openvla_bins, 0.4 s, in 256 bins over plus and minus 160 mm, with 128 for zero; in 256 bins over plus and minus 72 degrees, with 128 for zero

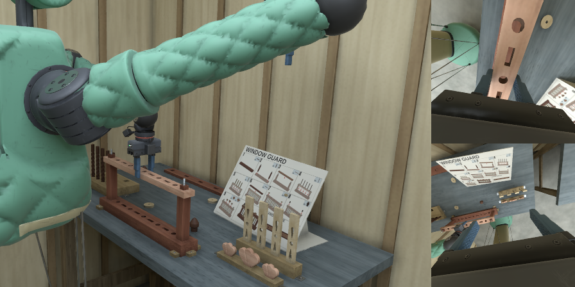R 171 -251 1319, -5 97 22, 67 20 -72, 110. L -252 105 1551, -5 97 23, 74 -12 66, 43. Base. Camera 666, 5 -97 -22

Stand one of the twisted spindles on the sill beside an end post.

128 128 128 128 128 128 255 128 128 128 128 128 128 133 128 128 128
